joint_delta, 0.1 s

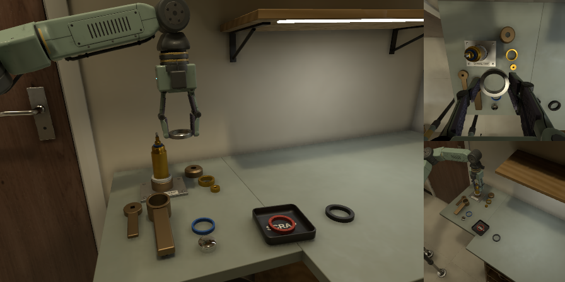R joints -32 112 75 95 67 101 -83, 684 -169 179, 0 0 -100, 25 -97 0, 56. Torso joints 581. Camera 86 -233 339, 95 -1 -31, -3 -100 -4

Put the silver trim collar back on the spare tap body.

R464502489455508530574494
